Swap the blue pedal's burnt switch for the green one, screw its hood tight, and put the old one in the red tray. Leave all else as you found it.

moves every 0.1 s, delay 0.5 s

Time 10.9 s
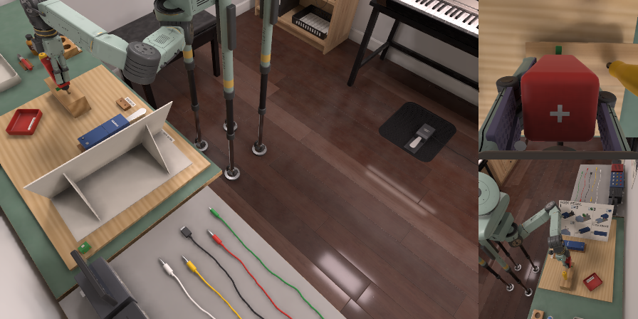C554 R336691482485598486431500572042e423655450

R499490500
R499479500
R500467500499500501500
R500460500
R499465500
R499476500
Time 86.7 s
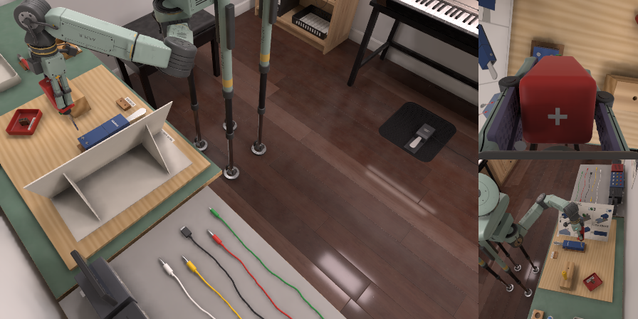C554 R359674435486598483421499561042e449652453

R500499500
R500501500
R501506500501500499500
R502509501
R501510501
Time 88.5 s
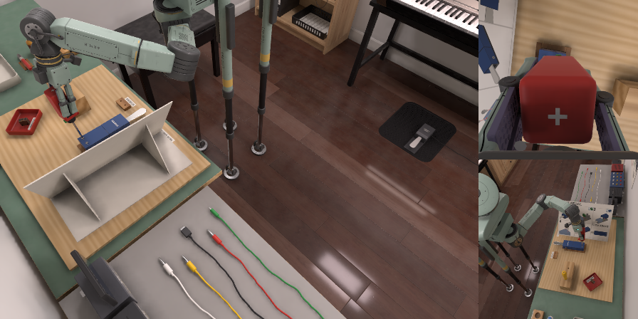C554 R360680433487598483421500561042e451655452

hold
hold
hold
R499508500
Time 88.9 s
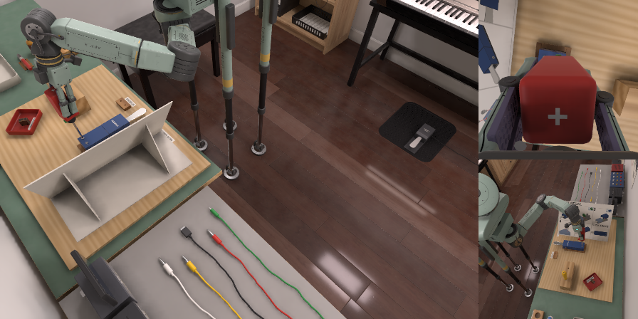C554 R360680433487598483421500561042e451655452

hold
hold
R500508499
hold
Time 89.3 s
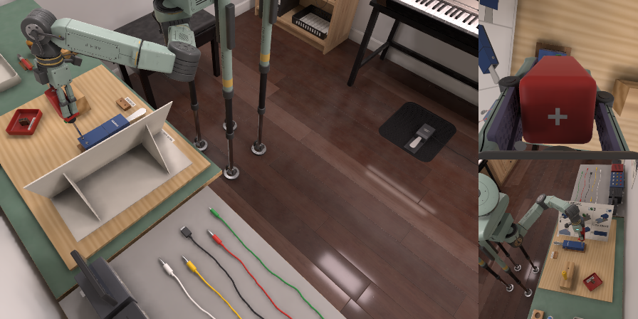C554 R360680433487598483421500561042e451655452

hold
hold
hold
hold
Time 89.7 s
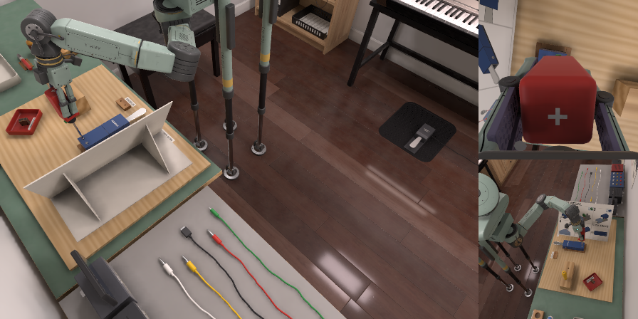C554 R360681433487598483421500561042e451655452

hold
hold
hold
hold
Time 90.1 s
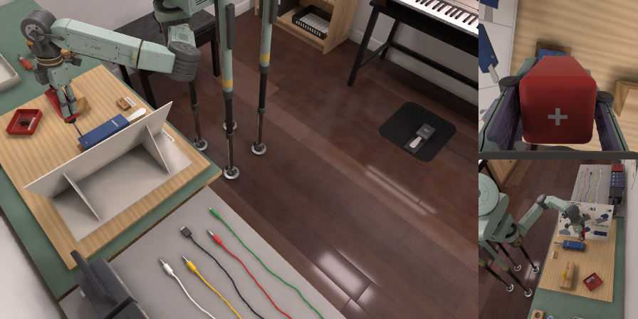C554 R360681433487598483420500560042e451655452

hold
hold
hold
hold
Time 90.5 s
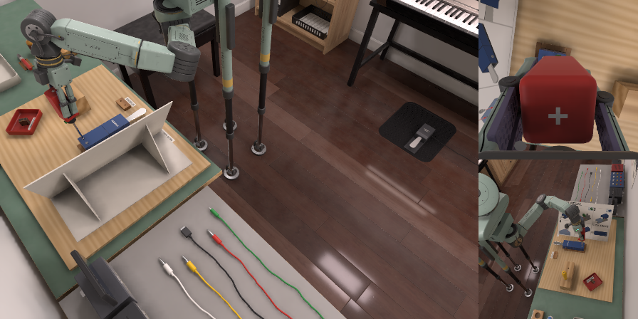C554 R360681433487598483420500559042e451655452

hold
R500507500
R500504500
R500500500
R500500500501499499500
R500499500500496499500
R500499500500494500500
R500499500500493500500
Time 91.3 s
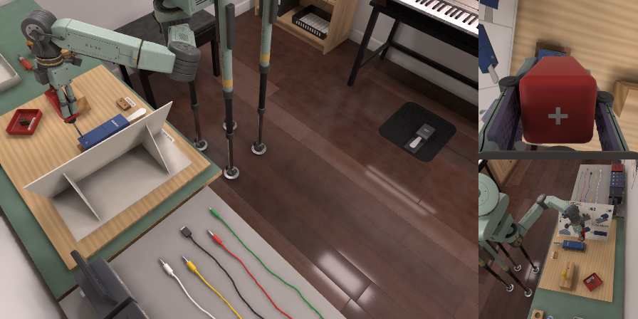C554 R360681433487598483420500560042e452655452

R500497500500494500500
R501495500500496500500
R502492499
R503491497500501500500
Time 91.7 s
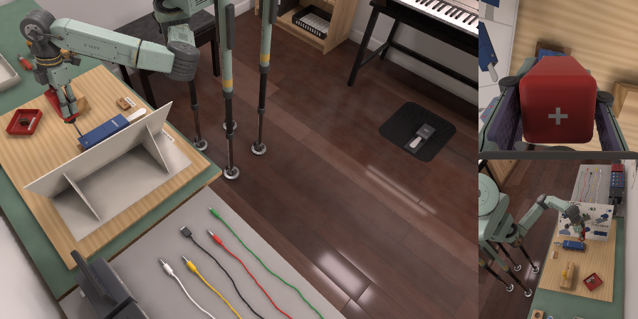C554 R360681433488598482418500557042e451655452

R507494492500505500500
R511497489500508500500
R511498489500508500500
R508498492500506500500
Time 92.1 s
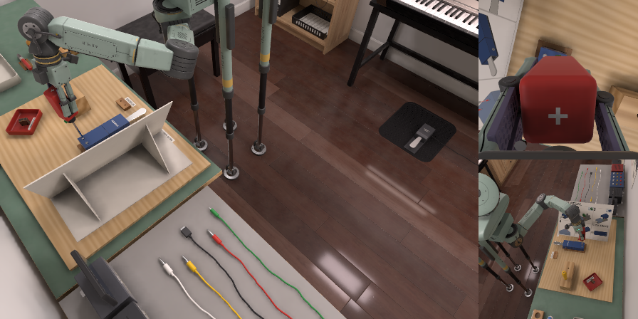C554 R360679433489598482414500551042e451653452

R505498495
R502499499499501500500
hold
hold
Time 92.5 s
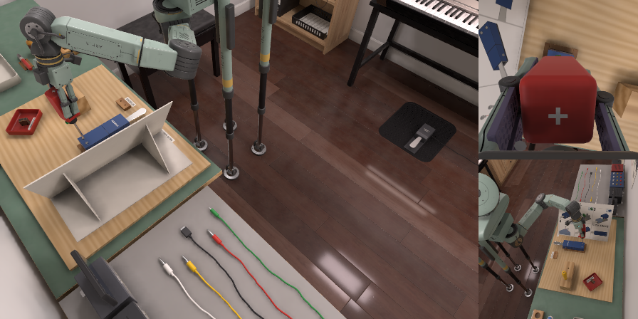C554 R364677429488598483418500558042e453654453

R499503500
R499508500
R499510501
R500509501
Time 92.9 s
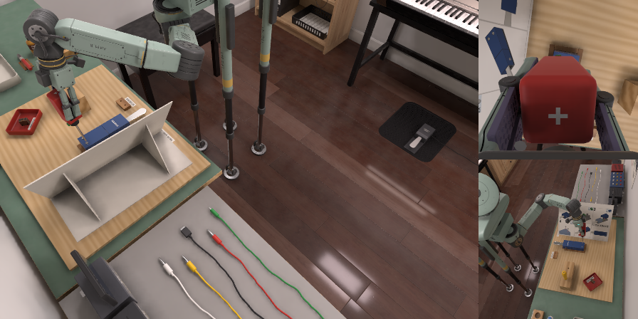C554 R365677428487598483421500561042e454655453

R500508500
hold
hold
hold
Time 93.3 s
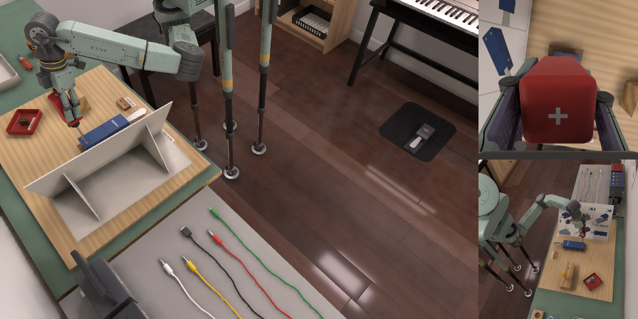C554 R365680428487598483421500561042e455656453

hold
R499508499
hold
hold
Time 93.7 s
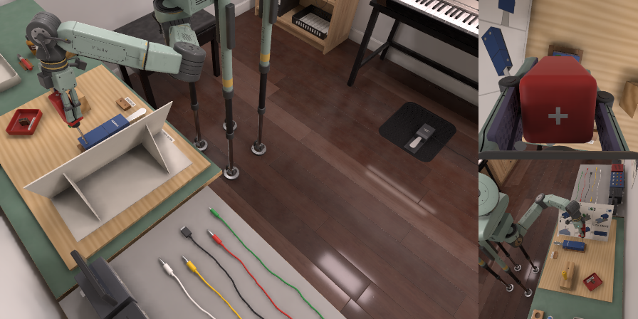C554 R365680428487597482421500561042e455656452

hold
R500508499
hold
R499508499
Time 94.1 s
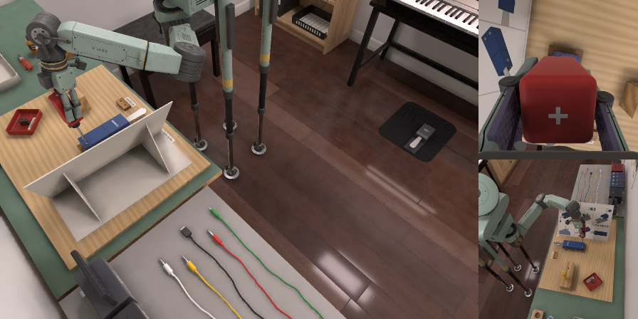C554 R365680428487597482421500561042e455656452

R499508499
hold
hold
R500508499
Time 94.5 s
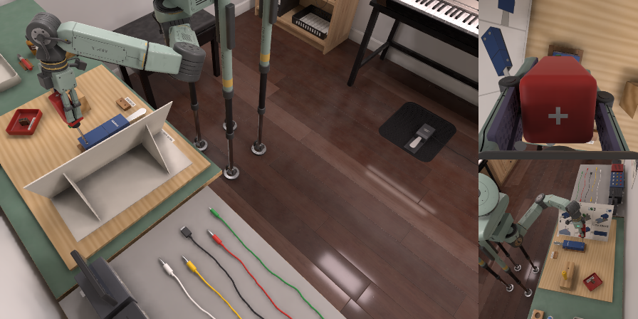C554 R365680428487597482421500561042e455656452

hold
R499508499
R499508499
hold
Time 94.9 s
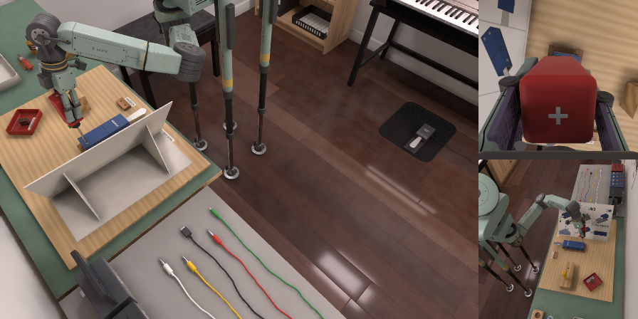C554 R365680428487598482421500561042e455656452

hold
hold
R500507500
hold
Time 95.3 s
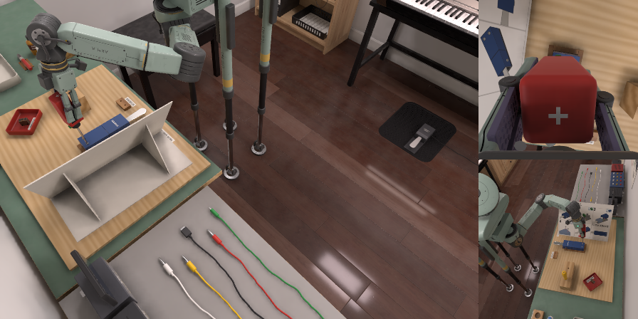C554 R365680428487598482421500561042e455656452

hold
hold
hold
hold
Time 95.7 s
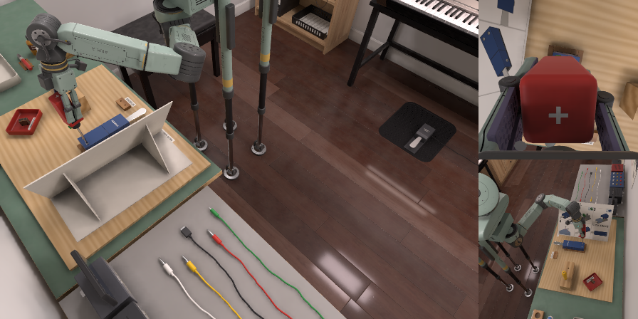C554 R365681428487597482420500561042e455656452

hold
hold
hold
hold
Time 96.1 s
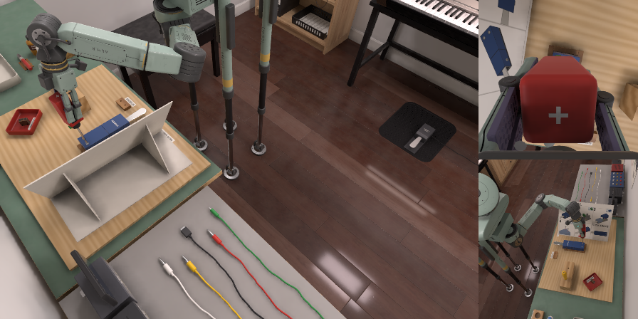C554 R365681428487597482420500560042e455656452

hold
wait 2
R500503499
R500500499
R500499499501499499500
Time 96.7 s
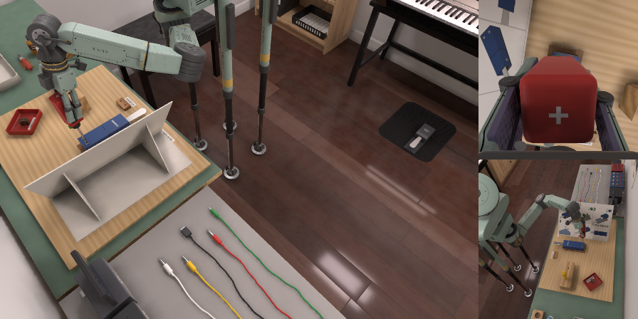C554 R365681428487597482420500560042e455656452

R500499500501495500500
R500499501500493500500
R500499501500494500500
R500497500501495500500
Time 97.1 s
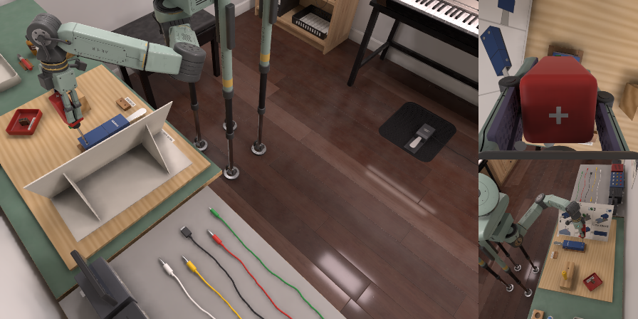C554 R365681428487597482420500560042e455656452

R500495500501496500500
R499492502
R497491506500501500500
R492491519500503500500
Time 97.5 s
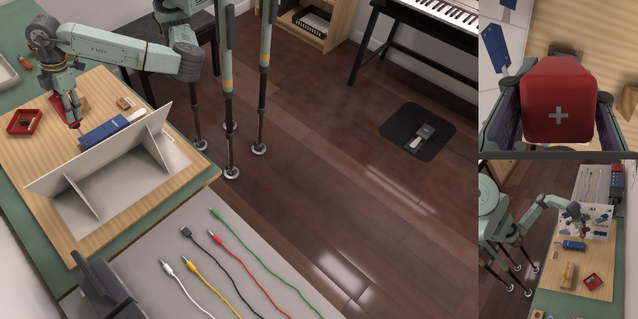C554 R365681428488598482417500555042e455656453

R487491533499505500500
R482490544499507500500
R480490549500508500500
R480491550501508500500
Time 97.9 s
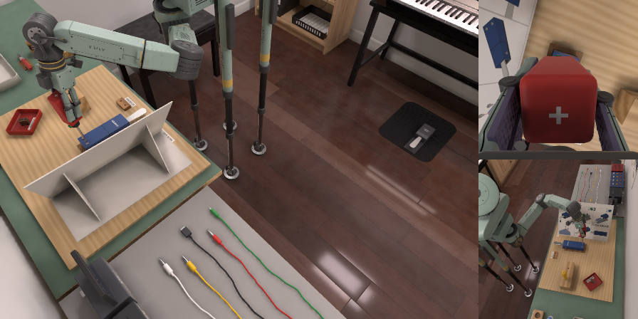C554 R365679428489598482414500550042e454654453

R479491550501507500500
R478492548501507500500
R476493548500507500500
R472495545500507500500
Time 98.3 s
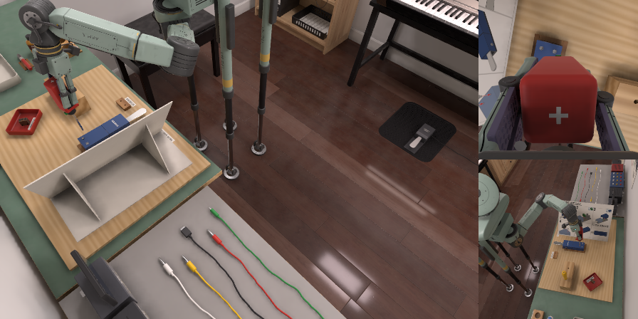C554 R359675441488598482418500557042e450651453

R469498539500506500500
R474502529
R482504520501502501500
R492502509
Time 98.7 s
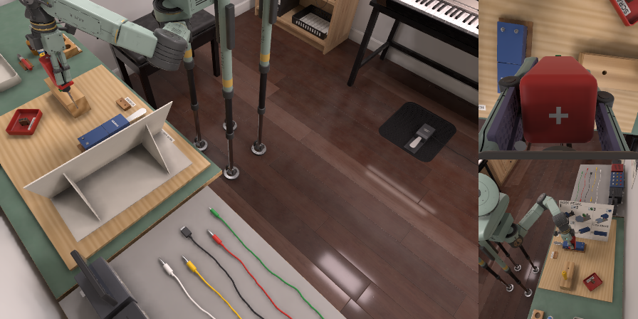C554 R350672462486598484424500565042e441646454

R498500502
hold
hold
R500505499499500500500
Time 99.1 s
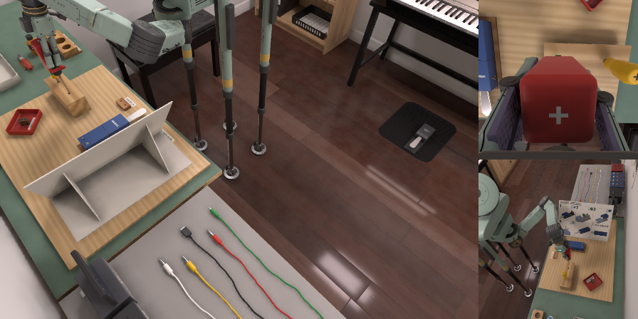C554 R338671479486598485430501571042e426641457

R500512499499499500500
R500519500
R500524500
R500527500e504509495
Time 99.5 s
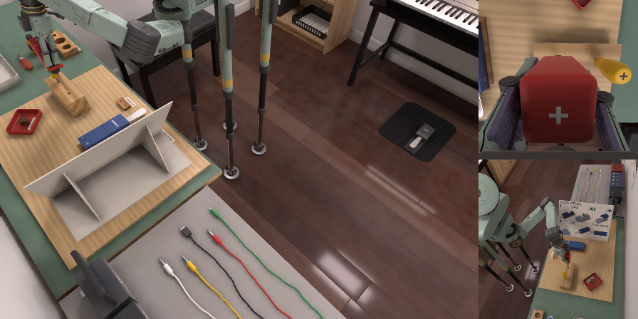C554 R336672482485598486430500572042e424641457

R500527500
R500522500
R500515500500500500516
R500507500
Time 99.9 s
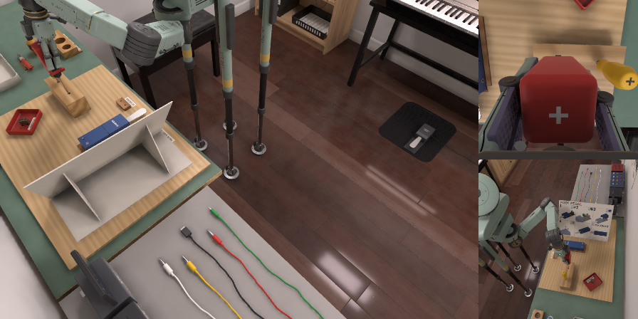C554 R336677482485598485430500571042e424643456

hold
hold
hold
hold
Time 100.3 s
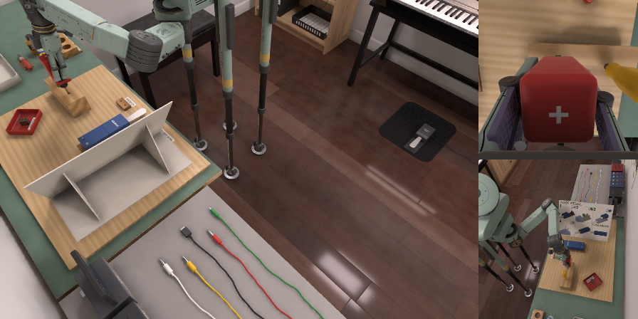C554 R336689482485598485430500571042e425648454

hold
hold
R507499507500500500517
R516497514
